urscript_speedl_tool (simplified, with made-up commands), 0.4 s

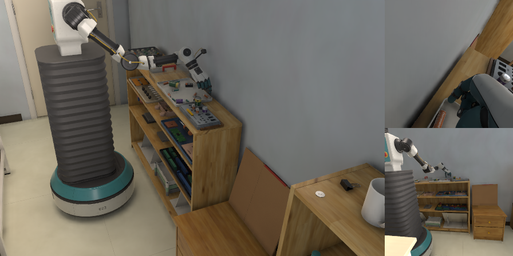R 97 797 1811, 24 96 17, 54 1 -84, 38, tips 15 10 125, 15 84 126, 6 43 74, -10 40 66, -21 39 60. Base. Camera 1723, 1 50 86, 100 -3 0

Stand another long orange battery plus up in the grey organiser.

speedl(in_tool([-0.028, 0.007, 0.088, -0.03, 0.00, 0.02]), a=5)
rq_move(154)
set_thumb([0.000, 0.000, 0.000])
set_index([0.000, 0.000, 0.000])
set_middle([0.000, 0.000, 0.000])
set_ring([0.000, 0.000, 0.000])
set_little([0.000, 0.000, 0.000])
set_base([0.000, 0.000, 0.000])
